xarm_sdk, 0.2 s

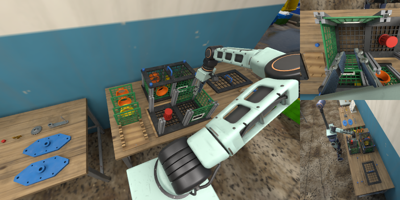R 418 -400 233, 0 -1 -100, -23 97 -1, 30. Base. Head -20 50. Camera -8 108 819, 60 -22 -77, -34 -94 0
arm.set_servo_cartesian([417.9, -399.7, 232.6, -179.6, -0.2, -166.6])
arm.set_gripper_position(185)
base.move(0.0, 0.0, 0.0)
head.move(-20.0, 50.1)

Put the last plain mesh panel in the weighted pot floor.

arm.set_servo_cartesian([423.2, -338.4, 230.8, -179.8, -0.1, -157.0])
base.move(-0.1, -0.1, 0.0)
